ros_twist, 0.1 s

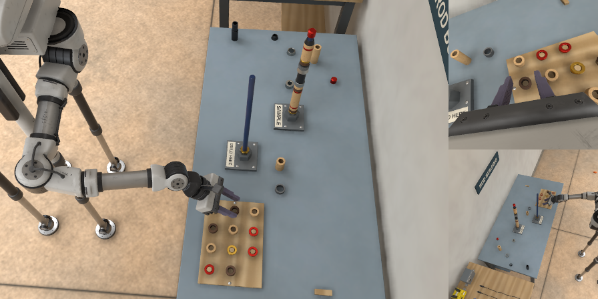R 733 -343 59, 73 -11 -67, -15 -99 0, 45. Base. Camera 715 -832 1267, -1 49 -87, 100 2 0

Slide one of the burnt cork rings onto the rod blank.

twist: {linear: {x: 0.000, y: 0.000, z: -0.060}, angular: {x: 0.00, y: 0.00, z: 0.00}}
gripper: {position: 0.045}
cmd_vel: {linear: {x: 0.000, y: 0.000}, angular: {z: 0.00}}
